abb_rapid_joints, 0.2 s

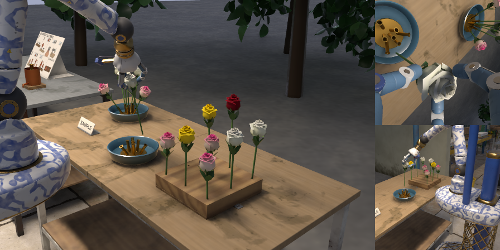R joints 6 6 0 119 50 42 -69, 515 88 264, 40 48 -78, 75 32 58, 46, tips 0 -31 146, 27 15 146, -27 16 146. Torso joints 576. Base. Camera -237 -1074 611, 62 70 -35, 75 -66 2
MoveAbsJ [5.6,5.9,0.3,119.4,50.3,42.3,-68.5], vmax, fine, tool0;
g_MoveTo 46.1;
Set_thumb [0.0,-30.9,145.8];
Set_index [26.9,14.9,146.2];
Set_middle [-27.3,15.6,146.2];
Set_torso [575.7];
Set_base [0.0,0.0,0.0];

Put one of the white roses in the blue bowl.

MoveAbsJ [0.7,3.4,4.0,123.1,50.0,35.3,-62.9], vmax, fine, tool0;
g_MoveTo 31.3;
Set_thumb [0.0,-29.0,145.2];
Set_index [21.6,13.7,145.1];
Set_middle [-21.0,12.4,144.3];
Set_base [0.1,0.1,0.0];
